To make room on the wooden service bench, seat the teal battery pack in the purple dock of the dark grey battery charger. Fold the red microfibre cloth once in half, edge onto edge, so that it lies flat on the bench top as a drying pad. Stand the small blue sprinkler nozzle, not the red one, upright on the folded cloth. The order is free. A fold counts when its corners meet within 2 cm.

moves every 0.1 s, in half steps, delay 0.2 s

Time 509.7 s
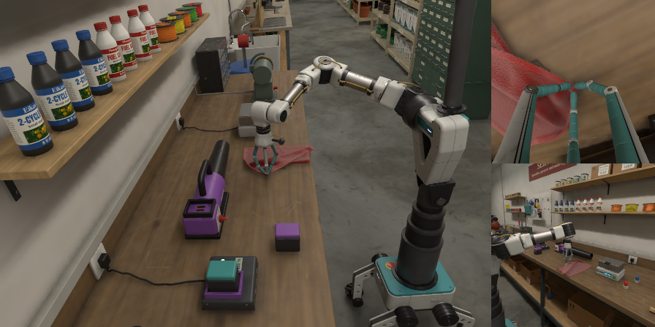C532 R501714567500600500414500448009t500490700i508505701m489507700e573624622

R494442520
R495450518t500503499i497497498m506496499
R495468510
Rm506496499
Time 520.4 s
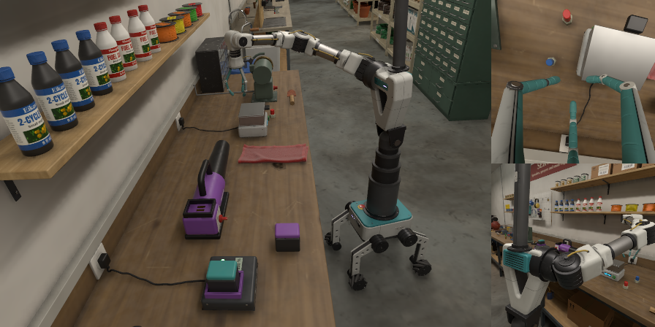C532 R474672706500600500460500409062t500462699i533519699m467519699e563616728

R524508566500472500500
R530512584500464500500
R533516593500460500500
R531530587500462500500e533526556
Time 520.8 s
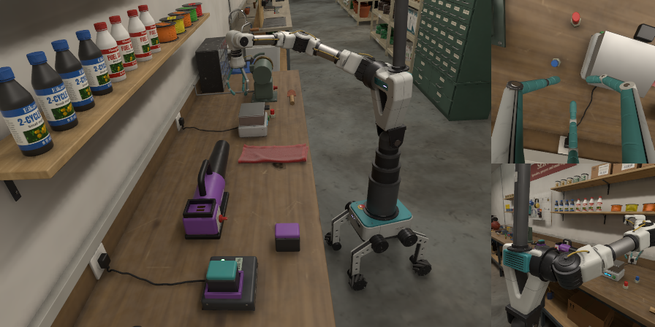C532 R476673714500600500469500405062t500462699i533519699m467519699e566618735

R527544571500468500500e527530548
R517564544e519532536
R511576521e510534525
R504584507502496501500
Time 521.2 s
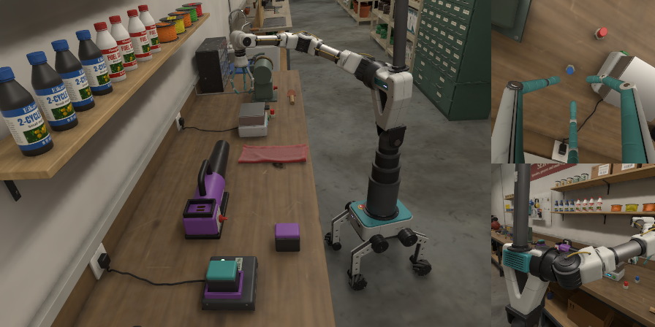C532 R480679727500600500489500401062t500462699i533519699m467519699e571622744

R504584501
R504572499
R504556499
R504534499
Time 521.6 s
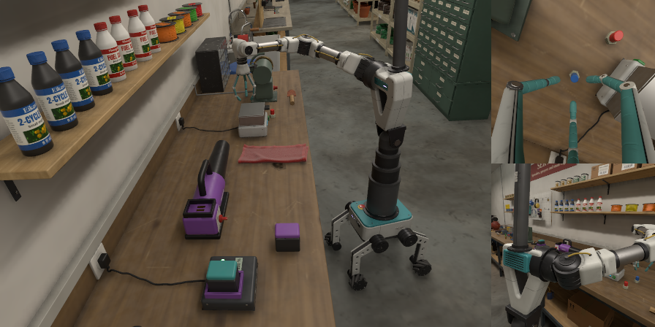C532 R481692729500600500492500400062t500462699i533519699m467519699e572627747

hold
hold
hold
hold
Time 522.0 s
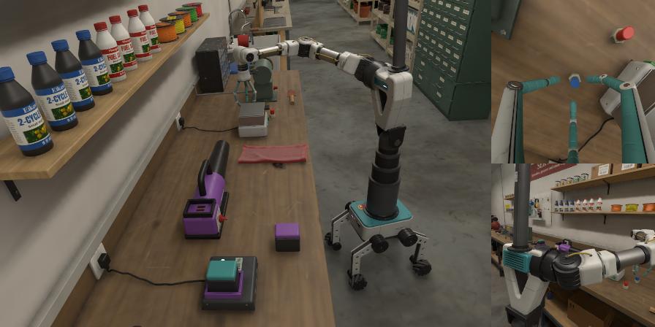C532 R481698729500600500492500400062t500462699i533519699m467519699e572629748

R505508497
R507520496
R509538496
R507548498
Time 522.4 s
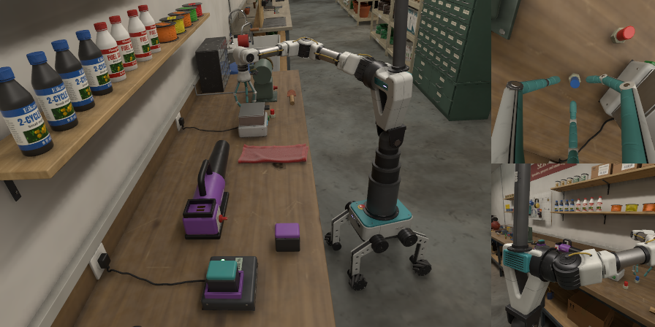C532 R481699729500600500492500400062t500462699i533519699m467519699e572630748

R506546500e498516501
R504538499
R505524497
hold
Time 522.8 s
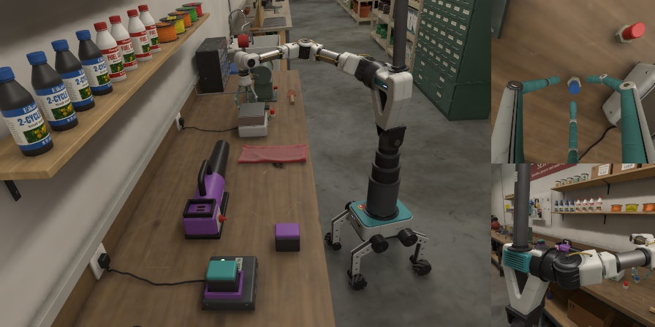C532 R482707729500600500492500400062t500462699i533519699m467519699e573632749

hold
R502498499
hold
hold
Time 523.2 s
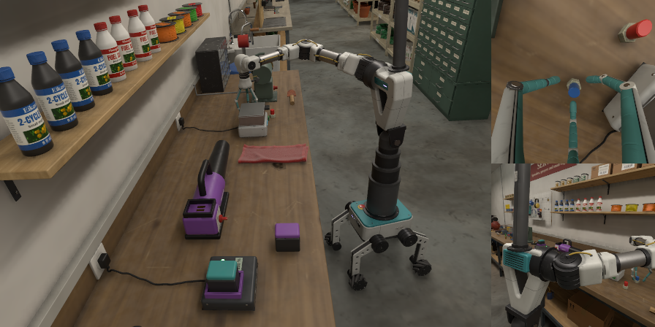C532 R482709729500600500492500400062t500462699i533519699m467519699e573633749

hold
Rt500503500i498499500m502499500
Rt500508500i493496500m507496500
Rt500512500i490494500m510494500
Rt500512500i489494500m510494500
Rt500512500i489494500m510494500
Rt500512500i490494500m510494500
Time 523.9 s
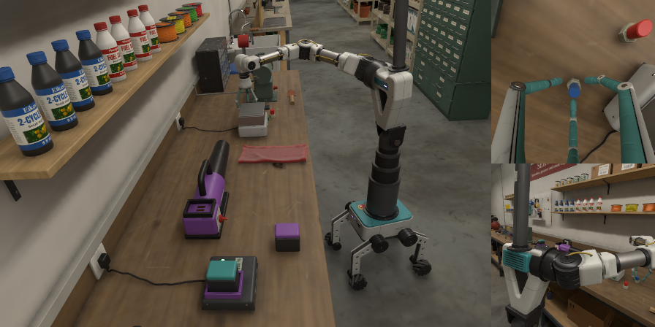C532 R482709729500600500492500400044t500472699i525514700m475515699e573633749

Rt500505500i491495500m510494500
Rt500505500i495497500m504498500
Rt500503499i494497498m505498498
Rt500516494i480489491m519490492
